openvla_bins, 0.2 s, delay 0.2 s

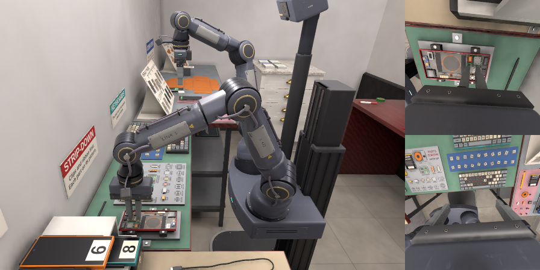R -92 -240 1119, -3 90 44, -4 -44 90, 110. L -199 233 777, -3 90 44, -100 -2 -4, 12. Base. Camera 604, 3 -90 -44

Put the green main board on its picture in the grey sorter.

128 128 128 128 128 128 255 128 129 129 128 128 128 0 128 128 128
